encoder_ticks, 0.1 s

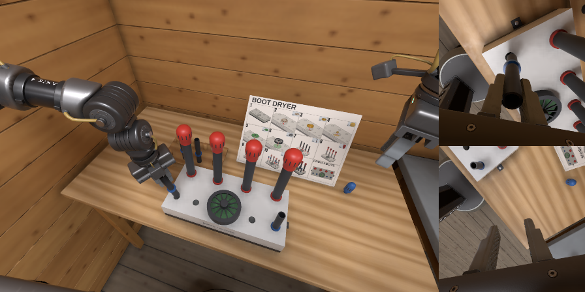R joints 144 38 -119 126 -73 38 -65, 409 -270 423, 0 -1 -100, 84 -54 0, 34. L joints 103 41 -113 129 -64 -6 38, 434 225 190, 9 -14 -99, 66 -73 17, 21. Torso joints 818. Base. Camera 130 12 694, 68 10 -73, 14 -99 0
3690,2482,697,3477,1222,2476,1309,34,3220,2511,767,3517,1315,1980,2479,21,818,0,0,2048

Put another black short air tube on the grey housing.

3690,2481,697,3477,1222,2476,1310,34,3213,2515,766,3516,1319,1971,2470,0,818,0,0,2048
